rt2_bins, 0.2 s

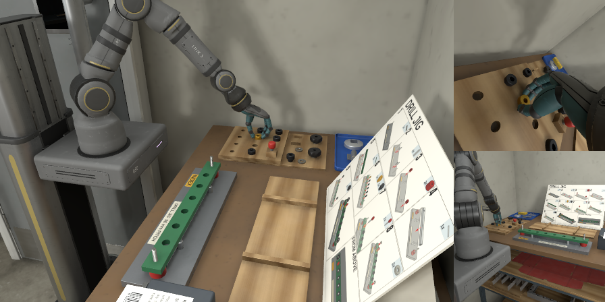R 472 223 30, 0 0 -100, 95 31 0, 18, tips 13 23 104, 20 54 105, 5 54 105. Base. Camera 666 -793 534, -25 84 -48, 96 26 -4

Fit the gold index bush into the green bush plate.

0 128 128 128 128 128 128 247 128 133 126 128 125 127 128 125 127 128 128 128
